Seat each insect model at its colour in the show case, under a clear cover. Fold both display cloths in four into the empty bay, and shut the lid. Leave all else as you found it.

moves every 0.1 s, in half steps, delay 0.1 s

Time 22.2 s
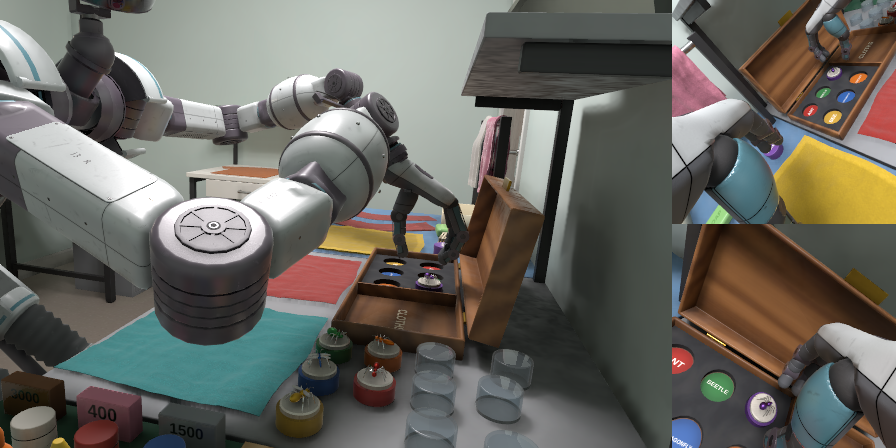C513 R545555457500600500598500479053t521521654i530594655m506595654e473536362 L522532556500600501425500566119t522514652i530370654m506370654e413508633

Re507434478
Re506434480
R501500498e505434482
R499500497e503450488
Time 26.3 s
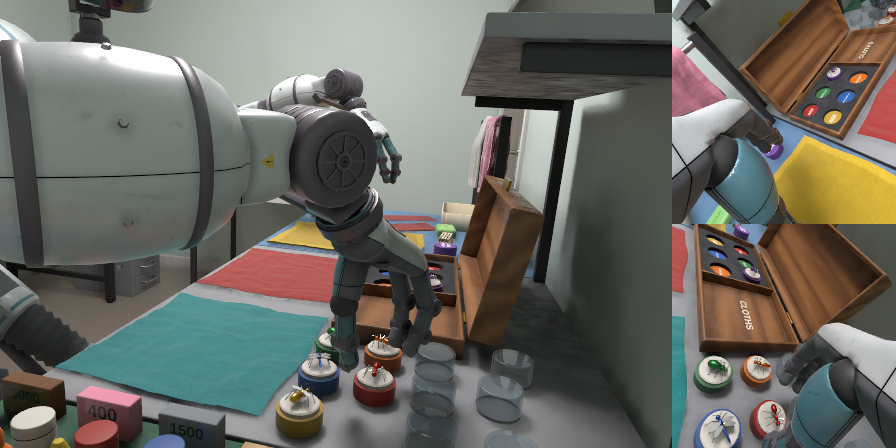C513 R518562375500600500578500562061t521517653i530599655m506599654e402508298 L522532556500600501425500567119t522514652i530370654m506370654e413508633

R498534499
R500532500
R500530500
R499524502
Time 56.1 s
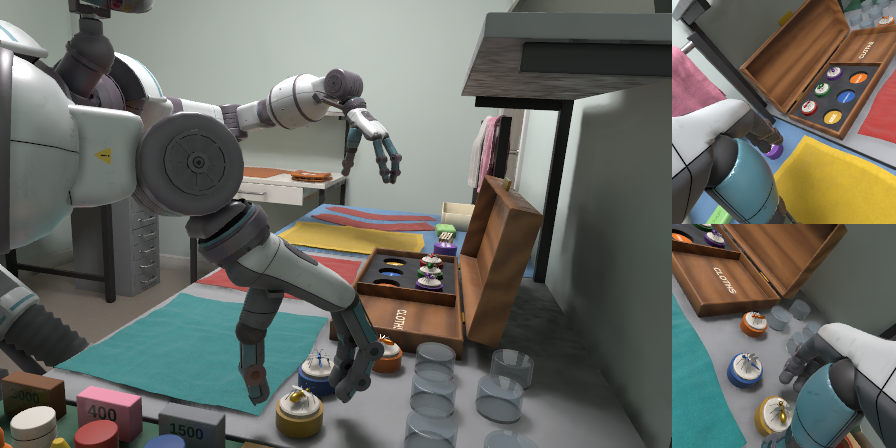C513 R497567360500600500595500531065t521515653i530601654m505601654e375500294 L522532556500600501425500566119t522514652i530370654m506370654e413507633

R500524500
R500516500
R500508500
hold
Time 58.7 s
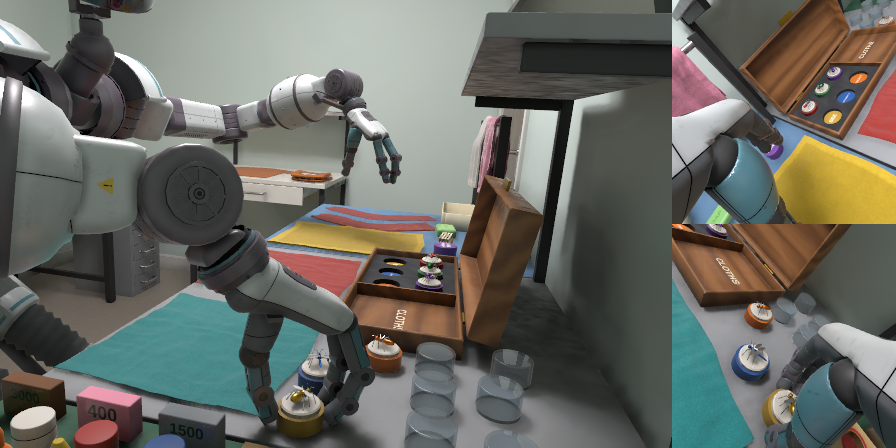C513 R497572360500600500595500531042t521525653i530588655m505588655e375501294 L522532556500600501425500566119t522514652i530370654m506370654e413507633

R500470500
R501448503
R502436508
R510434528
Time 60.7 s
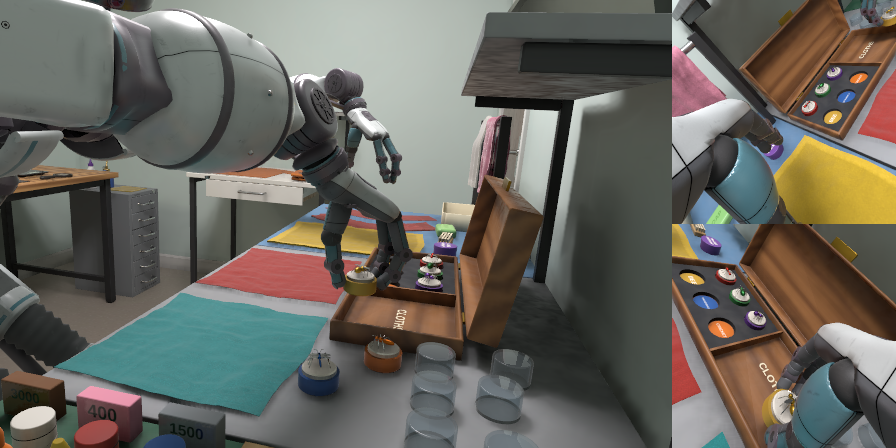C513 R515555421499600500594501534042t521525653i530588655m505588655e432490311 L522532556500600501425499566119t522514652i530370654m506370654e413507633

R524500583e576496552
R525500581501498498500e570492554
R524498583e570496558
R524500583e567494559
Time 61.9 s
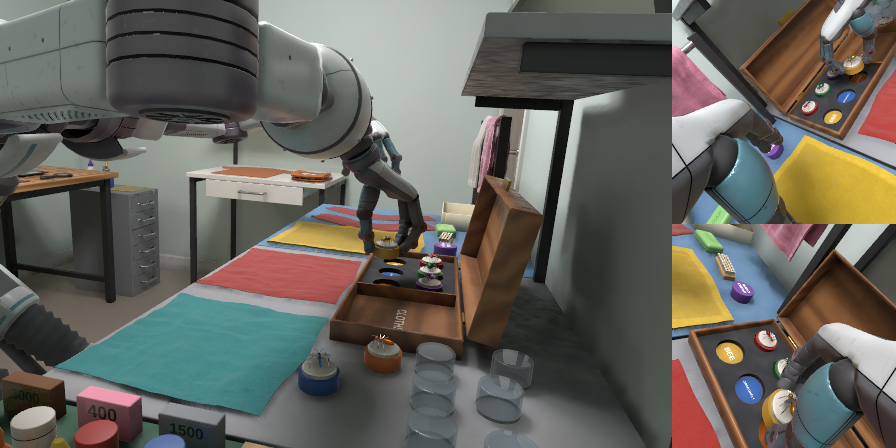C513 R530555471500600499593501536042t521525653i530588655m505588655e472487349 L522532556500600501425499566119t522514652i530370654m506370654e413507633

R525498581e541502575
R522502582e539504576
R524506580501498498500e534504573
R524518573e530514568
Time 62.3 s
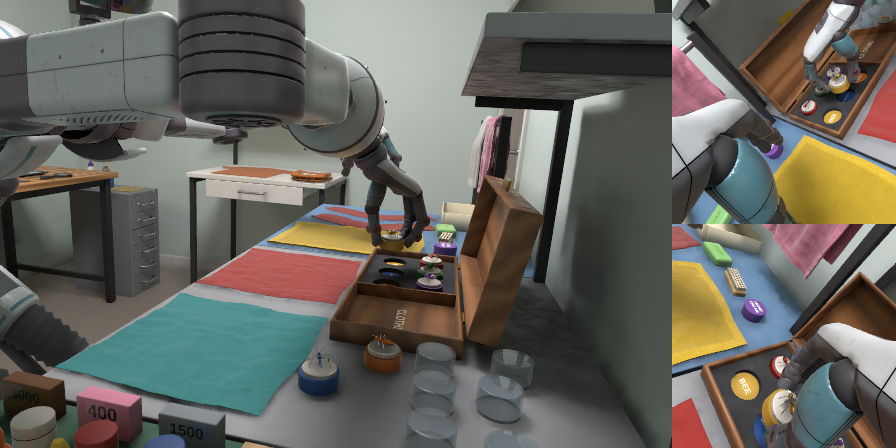C513 R535556488500600499593501536042t521525653i530588655m505588655e480487364 L522532556500600501425499566119t522514652i530370654m506370654e413508633

R519534563e525524560
R514536548e518520545
R510526533
R504512515
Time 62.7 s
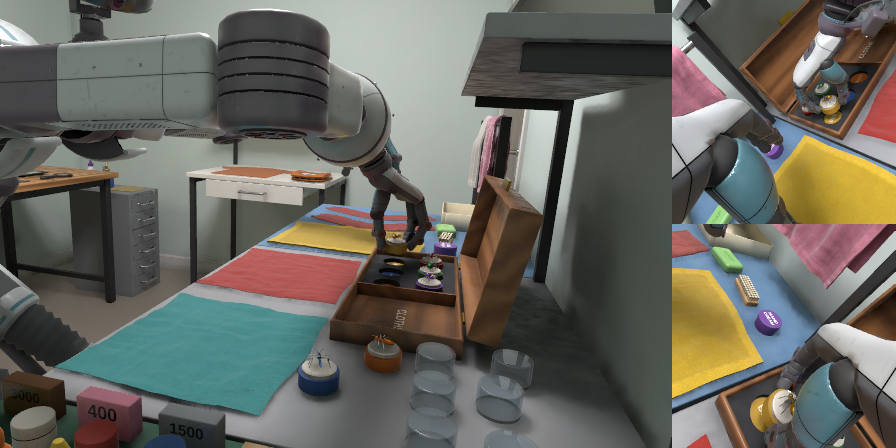C513 R538561499500600500593500537042t521525653i530588655m505588655e485490377 L522532556500600501425500566119t522514652i530370654m506370654e413507633

hold
hold
R500500500
hold
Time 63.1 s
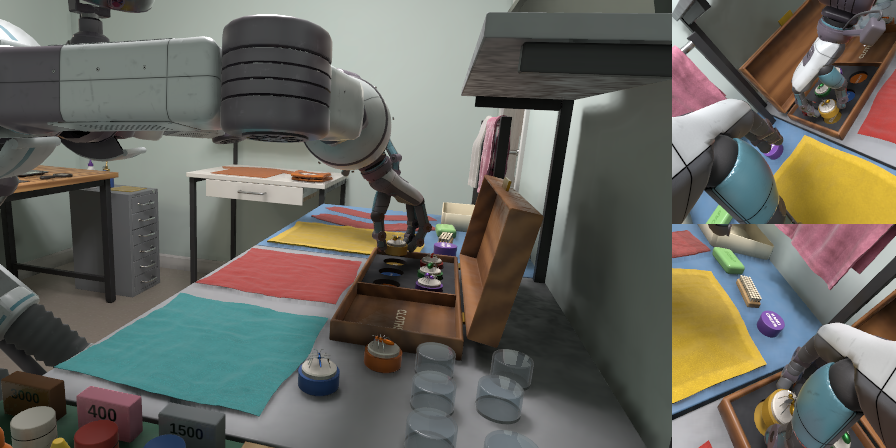C513 R539562501500600500593500537042t521525653i530588655m505588655e486491379 L522532556500600501425500566119t522514652i530370654m506370654e413507633

hold
hold
R500504500
R500510500
R500516500
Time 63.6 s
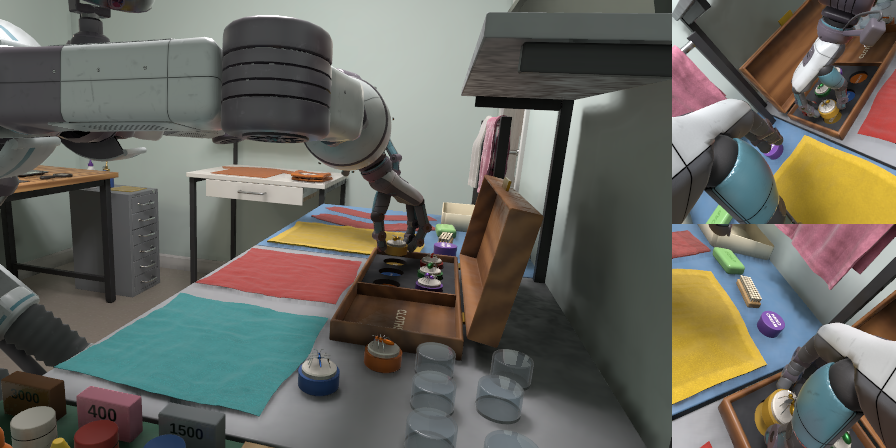C513 R539563501500600500593500537042t521525653i530588655m505588655e486491379 L522532556500600501425500566119t522514652i530370654m506370654e413507633

R500516500
R500516500
R500514500
R500512500
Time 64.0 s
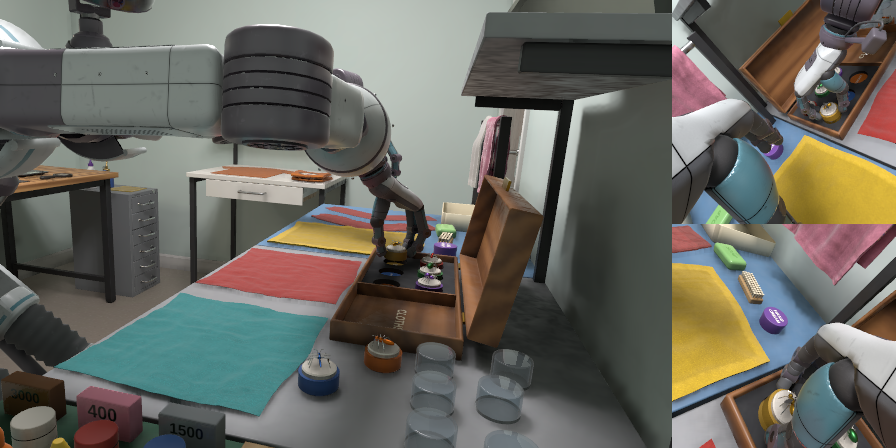C513 R539566501500600500593500537042t521525653i530588655m505588655e486493379 L522532556500600501425500566119t522514652i530370654m506370654e413507633

R500510500
hold
R500504500
hold
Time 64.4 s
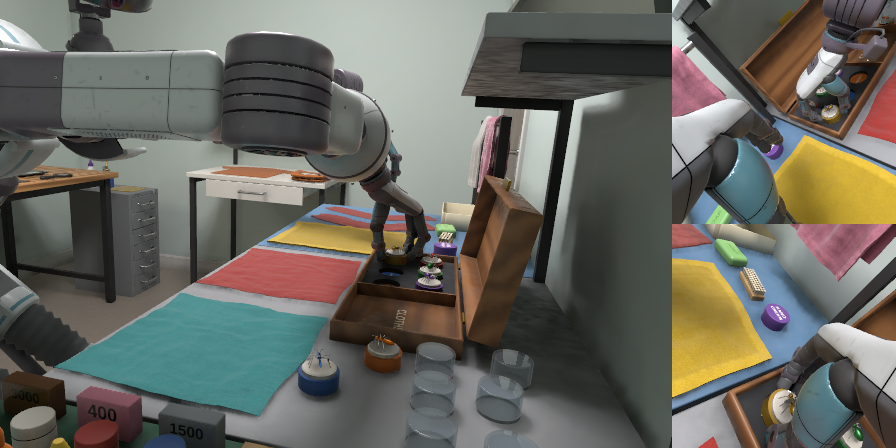C513 R539568501500600500593500537042t521525653i530588655m505588655e486495379 L522532556500600501425500566119t522514652i530370654m506370654e413507633

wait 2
Rt500510498i500494499m501497499
Rt500503500i500498500m500499500
Rt500499500i500501500m500501500
hold
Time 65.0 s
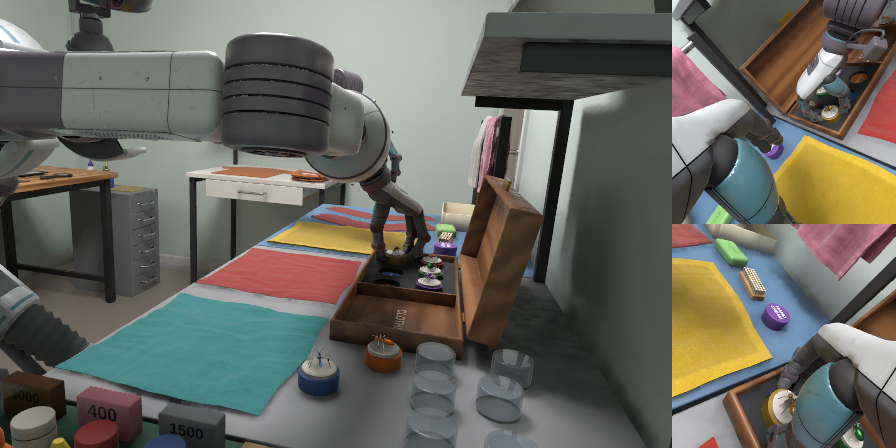C513 R539568501500600500593500537043t521525653i530588655m506589655e486495379 L522532556500600501425500566119t522514652i530370654m506370654e413507633

Ri500501500m500501500
Rt500499500i500501500m500501500
Rt500497500i500503500m500503500
hold
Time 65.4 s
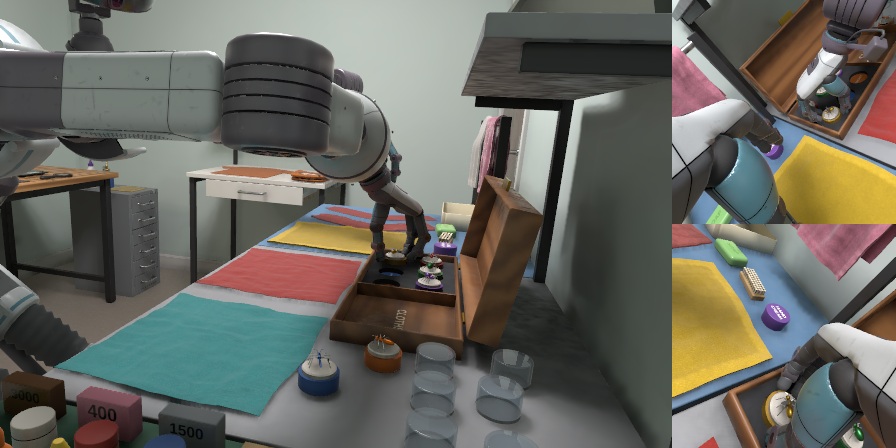C513 R539568501500600500593500537046t521523654i530590655m505590655e486495379 L522532556500600501425500566119t522514652i530370654m506370654e413507633

Rt500499500i500503500m500503500
Rt500501500
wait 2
R500492500t500501500
R500484500
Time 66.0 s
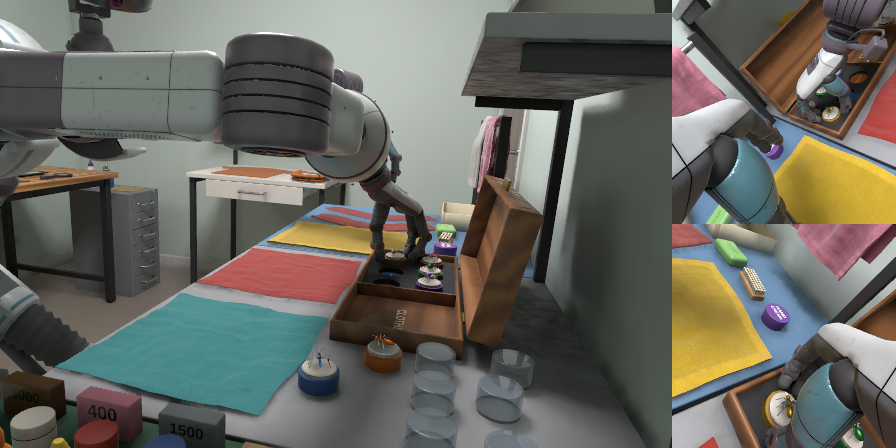C513 R539568501500600500593500537051t521522654i530593655m505594655e486495379 L522532556500600501425500566119t522514652i530370654m506370654e413507633

R500472500e498480496
R500468500e498476499
R500468500
R500478500
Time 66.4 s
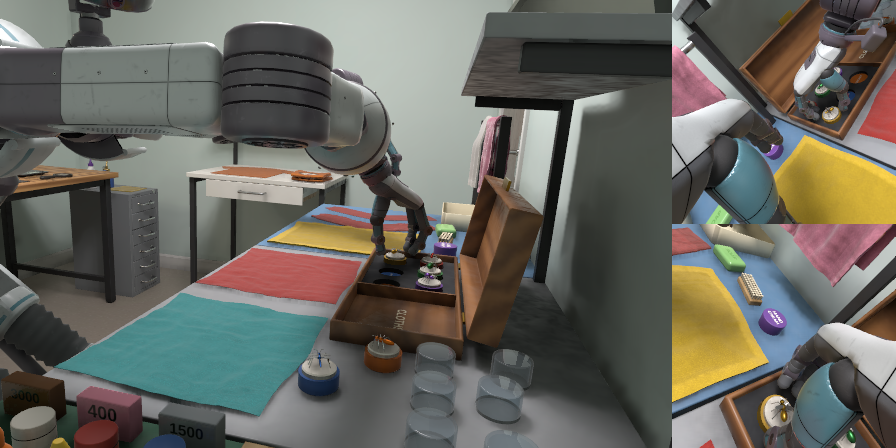C513 R539563501500600500593500537050t521523654i530593655m505594655e486492379 L522532556500600501425500567119t522514652i530370654m506370654e413507633

R500488500
hold
R500498500
hold
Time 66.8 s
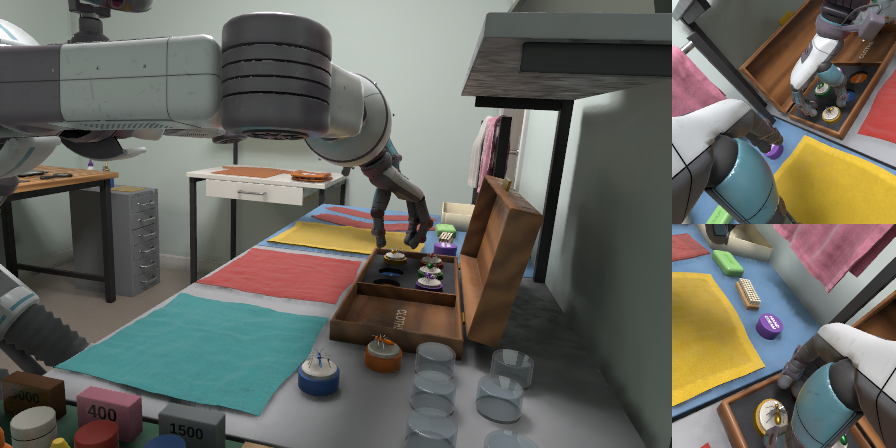C513 R539561501500600500593500537050t521523654i530593655m505594655e486490379 L522532556500600501425500566119t522514652i530370654m506370654e413507633

hold
R498492492t500497500i500503500m501503500
R494482479t500494500i500506500m501506500
R488470463t500493500i500507500m500507500
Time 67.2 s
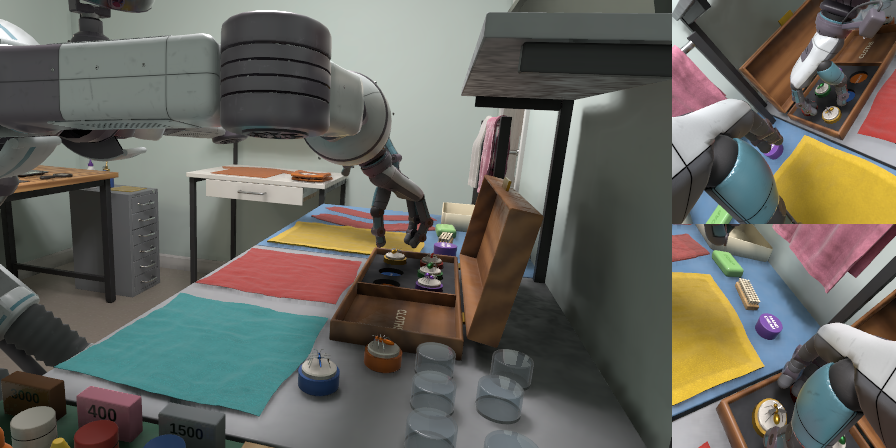C513 R538559500500600500593500537054t521521654i530595655m506596655e486490379 L522532556500600501425500566119t522514652i530370654m506370654e413507633

R483468450e479478448
R479478434e475480440
R476492424499502502500e470490432
R475500421t500499500e466502425
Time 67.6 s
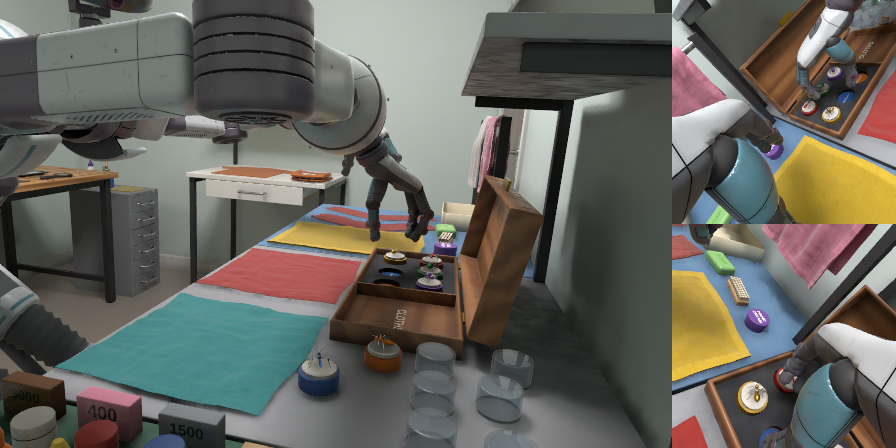C513 R535554489501600500593499537065t521516653i530601655m506601655e482486369 L522532556500600501425500566119t522514652i530370654m506370654e413507633

R476498420e461500424
R475502419501502503500e459502425
R475502419e456500428
R475502421e454500429
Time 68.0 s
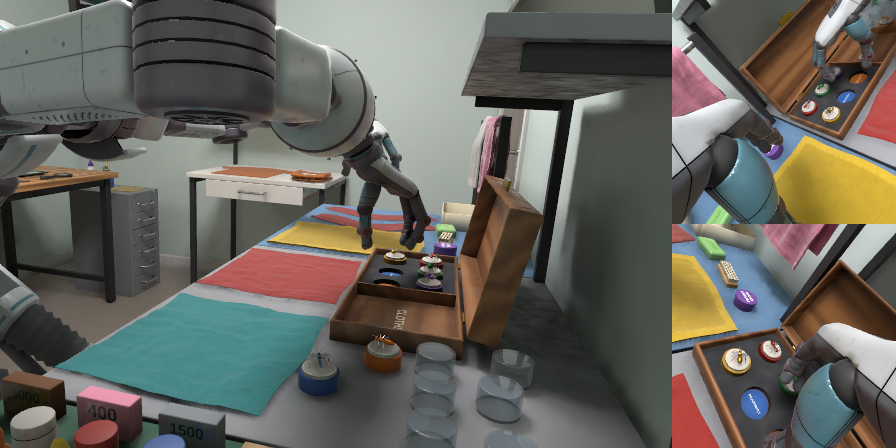C513 R530554473500600500593500535066t521515653i530601655m506601655e475487354 L522532556500600501425500566119t522514652i530370654m506370654e413507633

R475502421e452498432
R476500420500502500500
R475502419
R475500421
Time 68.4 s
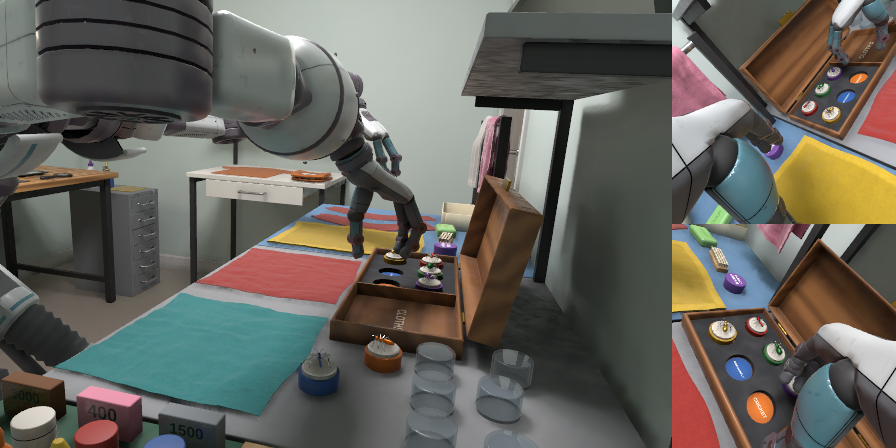C513 R525555457501600501594499535066t521515654i530601655m506601655e465487339 L522532556500600501425500566119t522514652i530370654m506370654e413507633

R475500421499502502500e442498440
R475502421e439500440
R475500421e434502440
R476502420e432508443
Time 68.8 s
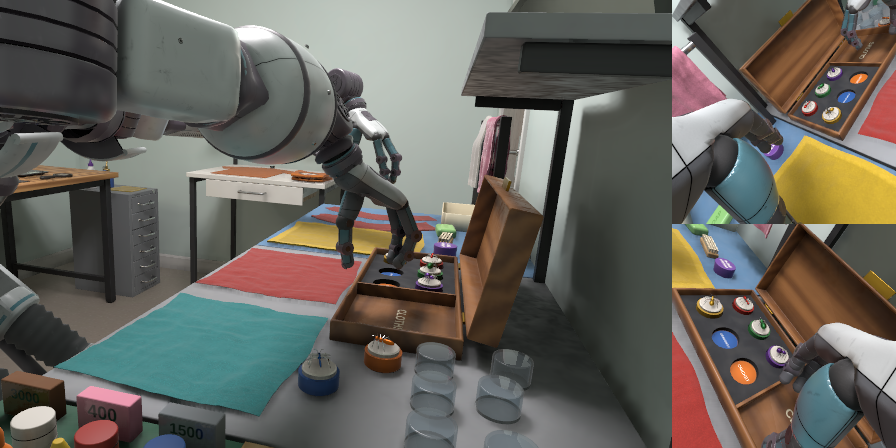C513 R520555441500600500594500534066t521515654i530601655m506601655e453488326 L522532556500600501425500566119t522514652i530370654m506370654e413507633

R476498420500502500500e428502445
R476500420
R474502420
R476500420499502502500
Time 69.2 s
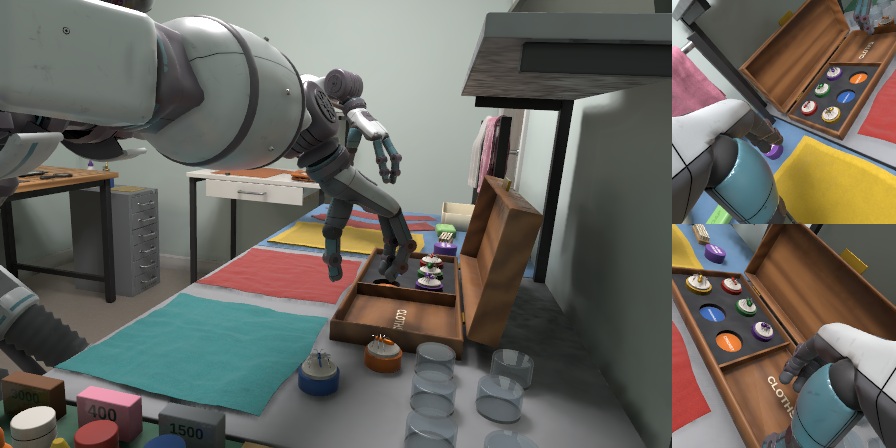C513 R515555425501600500594499533066t521515654i530601655m506601655e438489315 L522532556500600501425500567119t522514652i530370654m506370654e413508633

R476502420e420506454
R476502420e419506459
R475500421500502500500e417508462
R475502421e416510464
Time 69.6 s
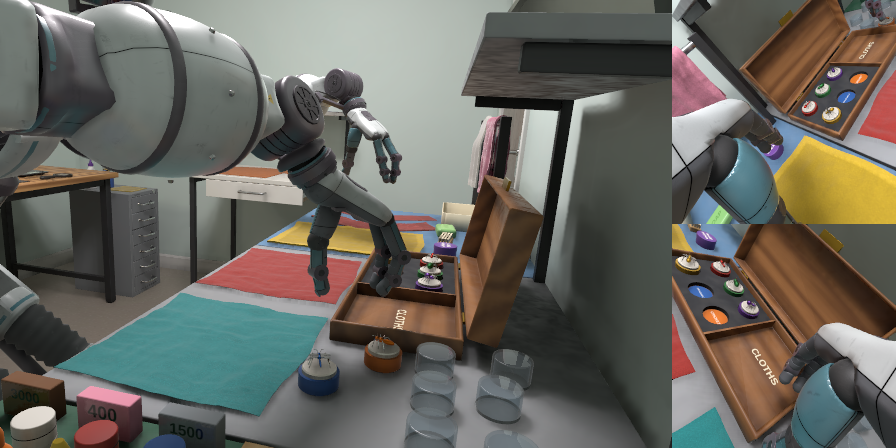C513 R511555408500600500595500532066t521515654i530601655m506601655e422491305 L522532556500600501425500566119t522514652i530370654m506370654e413507633

R478498421
R476502420
R475502421499502502500
R476512427
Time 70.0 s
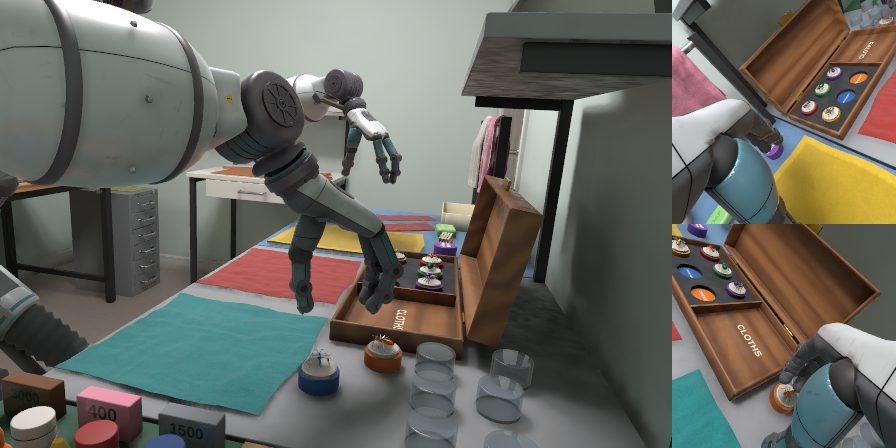C513 R506555392500600500595500532066t521515654i530601655m506601655e405494299 L522532556500600501425500566119t522514652i530370654m506370654e413508633

R481520435
R485522450
R490520465500502500500
R495512482
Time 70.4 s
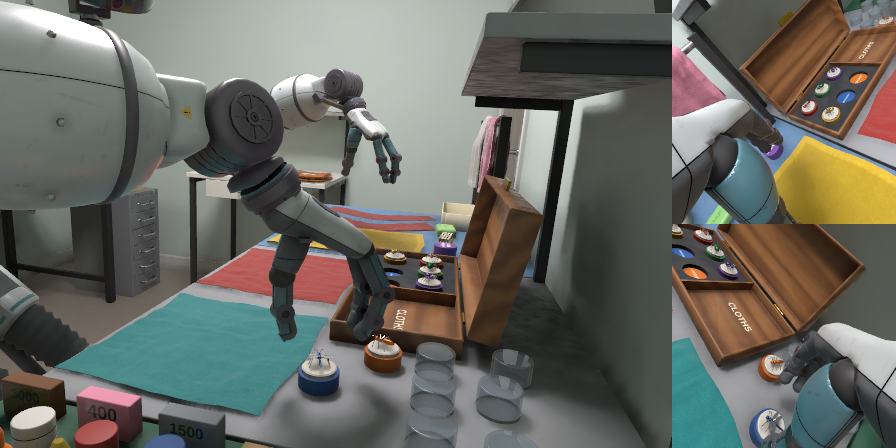C513 R502559380500600500595500531066t521515654i530601655m506601655e392497296 L522532556500600501425500566119t522514652i530370654m506370654e413508633

hold
hold
R500504500
R500510500
R500520500
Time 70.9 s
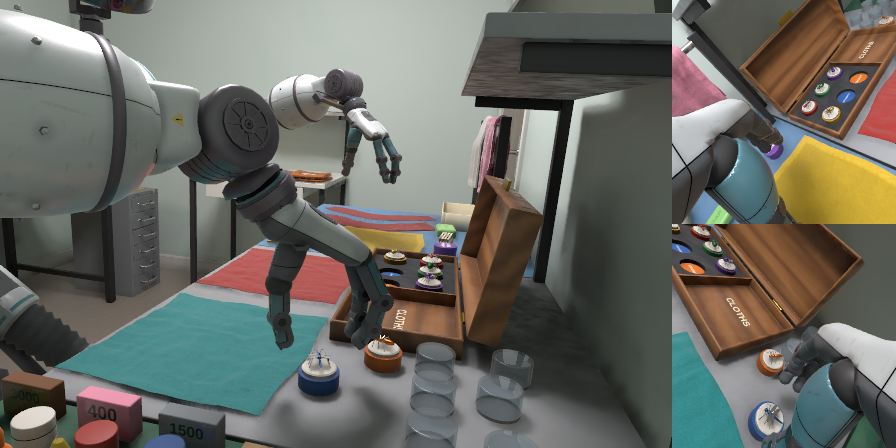C513 R502560379500600500595500530066t521515654i530601655m506601655e390498295 L522532556500600501425500566119t522514652i530370654m506370654e413508633

R500526500
R500532500
R499534502
R500532500
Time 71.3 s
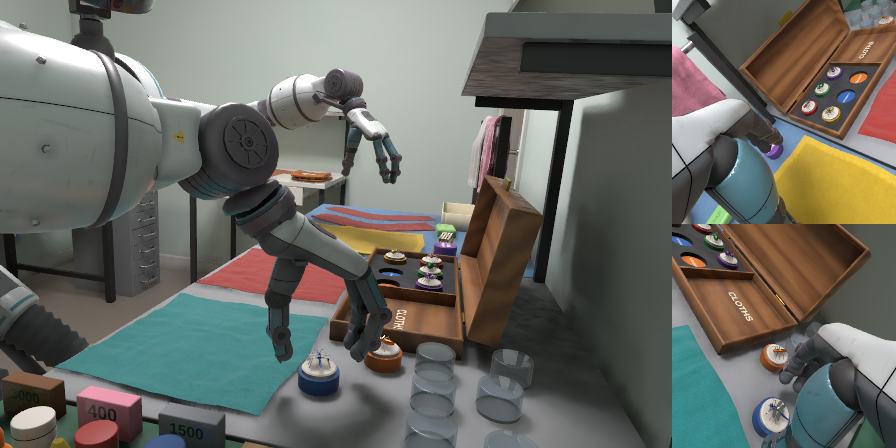C513 R502565379500600500595500530066t521515654i530601655m506601655e390499295 L522532556500600501425500566119t522514652i530370654m506370654e413508633

R500530500
R500522500
R500516500
R500508500
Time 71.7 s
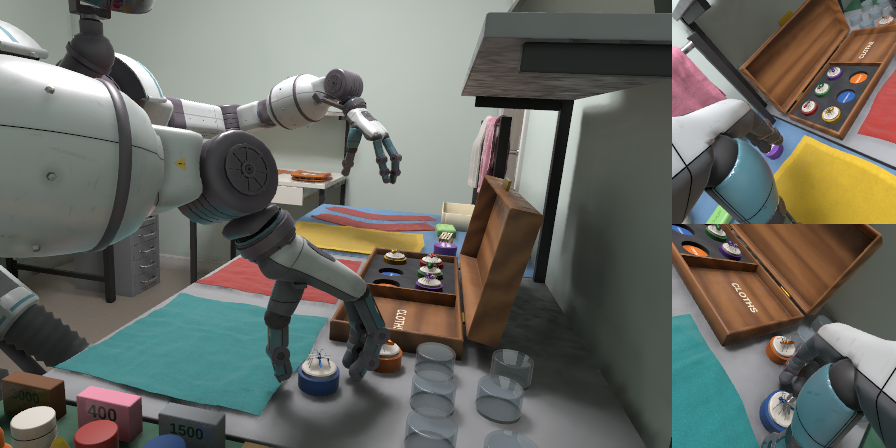C513 R502571379500600500595500530066t521515654i530601655m506601655e391500295 L522532556500600501425500566119t522514652i530370654m506370654e413508633

hold
hold
hold
Rt500503500i500497500m500496500
Rt500505500i500495500m500494500
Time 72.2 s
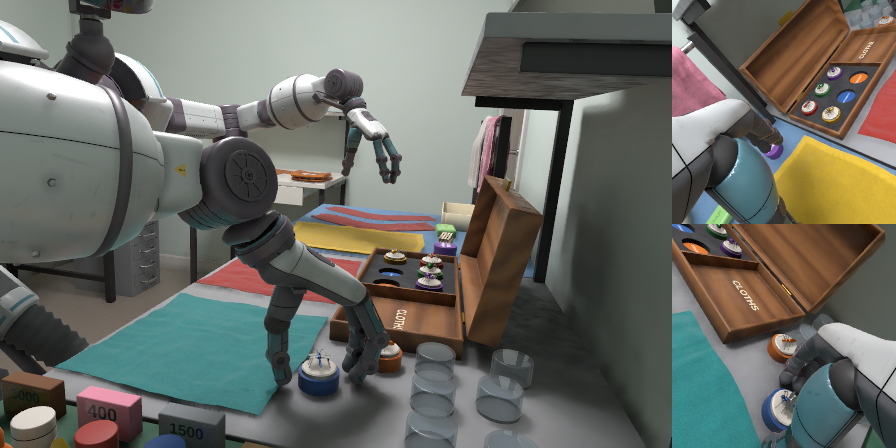C513 R502572379500600500595500530065t521515654i530601655m506601655e391500295 L522532556500600501425500566119t522514652i530370654m506370654e413508633

Ri500495500m500494500
Rt500504500i500495500m500494500
Rt500504500i500495500m500494500
Rt500504500i500494500m500494500
